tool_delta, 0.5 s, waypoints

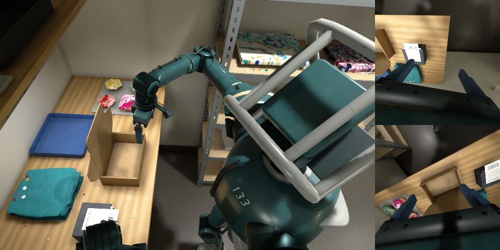R -118 677 541, -9 100 2, -24 -1 -97, 110. L -188 687 124, -25 97 6, -23 0 -97, 110. Base. Camera 961, 4 77 64, 100 -5 0

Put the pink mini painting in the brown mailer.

R500500500 L500500500 B503418550
